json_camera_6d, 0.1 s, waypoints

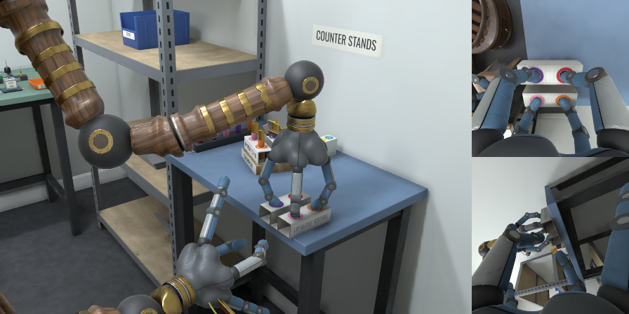R 29 182 941, 67 -31 68, -69 9 72, 40, tips 0 -30 179, 146 0 158, 0 30 179, -146 0 157. L 137 102 1046, 0 91 40, 16 -40 90, 65, tips 0 42 179, 42 0 179, 0 -42 179, -42 0 179. Base. Camera 1366, 0 -91 -40
{"right": {"position": [0.029, 0.182, 0.941], "rotation": [0.278, 0.948, 0.152, -0.689, 0.087, 0.720], "gripper": 0.040, "thumb": [0.000, -0.030, 0.179], "index": [0.146, 0.000, 0.158], "middle": [0.000, 0.030, 0.179], "ring": [-0.146, 0.000, 0.157]}, "left": {"position": [0.137, 0.102, 1.046], "rotation": [-0.988, -0.067, 0.141, 0.156, -0.399, 0.904], "gripper": 0.065, "thumb": [0.000, 0.042, 0.179], "index": [0.042, 0.000, 0.179], "middle": [0.000, -0.042, 0.179], "ring": [-0.042, 0.000, 0.179]}, "base": [0.000, 0.000, 0.000]}

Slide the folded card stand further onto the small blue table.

{"right": {"position": [0.029, 0.183, 0.940], "rotation": [0.271, 0.951, 0.151, -0.693, 0.084, 0.716], "gripper": 0.040, "thumb": [0.000, -0.029, 0.179], "index": [0.145, 0.000, 0.158], "middle": [0.000, 0.029, 0.178], "ring": [-0.146, 0.000, 0.158]}, "left": {"position": [0.150, 0.092, 1.069], "rotation": [-0.988, -0.065, 0.141, 0.155, -0.400, 0.903], "gripper": 0.065, "thumb": [0.000, 0.043, 0.179], "index": [0.042, 0.000, 0.178], "middle": [0.000, -0.042, 0.179], "ring": [-0.043, 0.001, 0.179]}, "base": [0.000, 0.000, 0.000]}
